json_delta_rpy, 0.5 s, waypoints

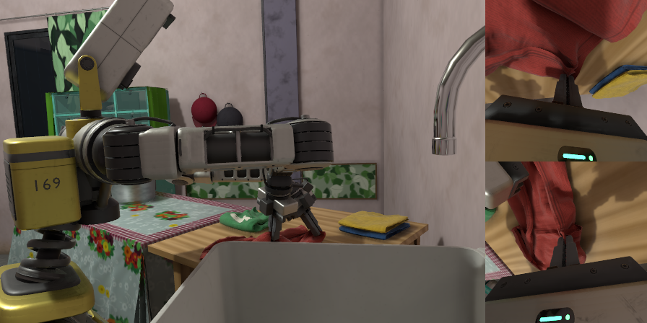R 465 -71 76, 10 30 -95, 0 -95 -30, 4. L 639 -54 44, 37 -36 -86, 92 26 29, 3. Base. Camera -169 -877 400, 56 82 -12, 82 -56 -5

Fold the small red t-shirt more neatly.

{"right": {"position": {"x": -1.9, "y": 24.9, "z": 0.8}, "rotation": {"roll": 3.0, "pitch": -0.2, "yaw": 0.0}, "grip": 0.05}, "left": {"position": {"x": 1.3, "y": 13.9, "z": 1.7}, "rotation": {"roll": 1.9, "pitch": 1.7, "yaw": -0.6}, "grip": 0.00}}
